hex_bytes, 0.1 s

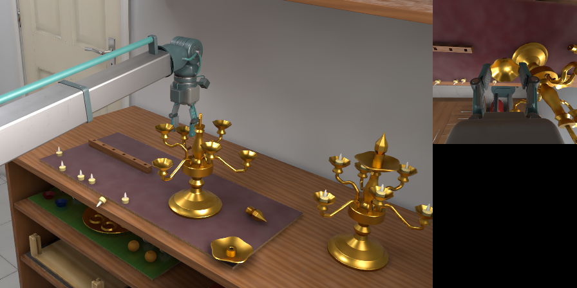R -58 536 1290, 2 100 -4, 84 -4 -54, 52. Base. Camera 721, 3 41 91, 100 -7 0

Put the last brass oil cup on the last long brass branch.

80080080080080080058C800800800
